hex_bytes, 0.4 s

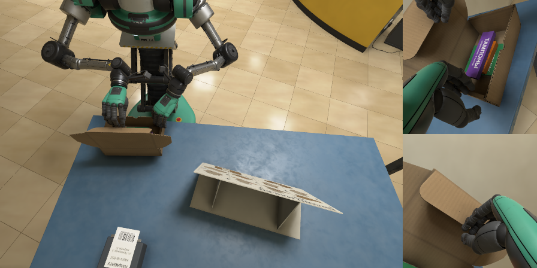R -267 672 449, 0 79 -61, 1 -61 -79, 2, tips 15 38 124, 21 54 126, 4 55 125, -12 55 122, -28 58 110. L -132 759 538, -1 100 -2, 70 2 71, 29, tips 15 -25 124, 21 -69 125, 4 -69 125, -13 -70 122, -28 -72 110. Base. Camera 1631, 4 85 52, 100 -4 0

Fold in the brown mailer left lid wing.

6E171473189491A822AA27FF7BC8007F987B7F68078668018008828108118597EF800800800800800800A84800800800800800800800800800800800800800800800800800800
